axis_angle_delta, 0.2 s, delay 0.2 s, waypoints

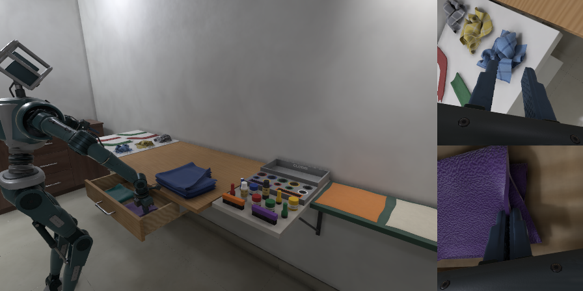R 337 -541 730, 16 18 -97, 1 -98 -18, 3. L 443 261 1003, 79 -19 -58, -61 -29 -74, 29. Base. Camera -189 -1526 1403, 71 64 -29, 66 -75 -1

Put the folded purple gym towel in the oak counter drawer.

right position: 0.1 -0.6 0.2; rotation: -1.00 0.01 0.01 4.0; gripper: 2.0
base: 0.0 0.1 0.0
